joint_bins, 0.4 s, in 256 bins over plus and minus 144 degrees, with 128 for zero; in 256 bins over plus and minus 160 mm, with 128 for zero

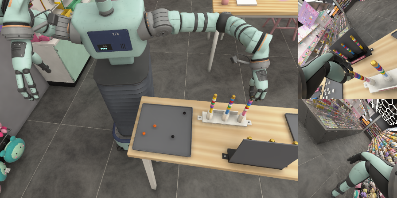R joints 138 56 -89 88 -112 99 -149, 527 -84 1251, 0 0 -100, 100 0 0, 81, tips 13 -10 103, 18 89 104, 3 90 105. L joints -20 79 43 100 101 -82 33, 395 590 990, 0 0 -100, -98 -21 0, 4, tips 13 -31 104, 20 -47 105, 5 -49 105. Torso joints 215. Base. Camera 866 248 1592, -62 -9 -78, -3 100 -9

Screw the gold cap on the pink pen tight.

128 128 128 128 128 128 128 255 128 128 128 128 128 128 128 128 128 137 128 124 117 147 119 97 0 128 125 127 127 131 127 128 129 128 128 128 128 128
